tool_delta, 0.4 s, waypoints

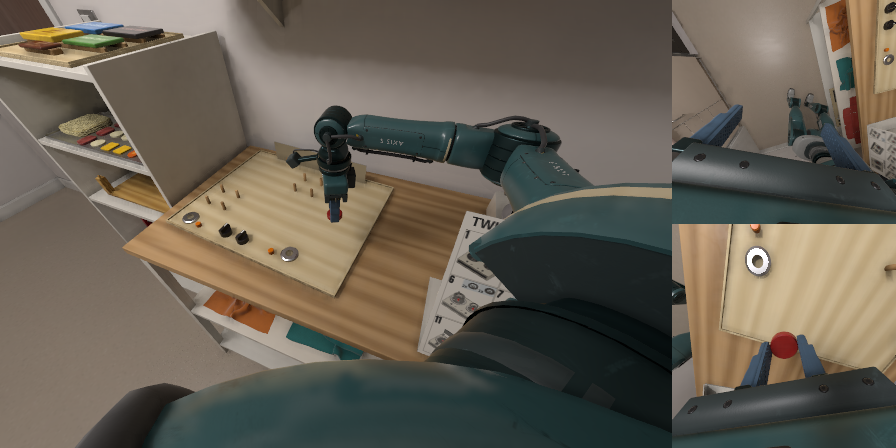R -5 426 461, -1 100 0, -9 0 100, 36. L -413 71 0, 0 100 0, 83 0 56, 110. Base. Head -34 46. Camera 565, 0 72 70, 100 0 0

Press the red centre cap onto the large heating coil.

R346489500501500499491 L500500500 B500500500
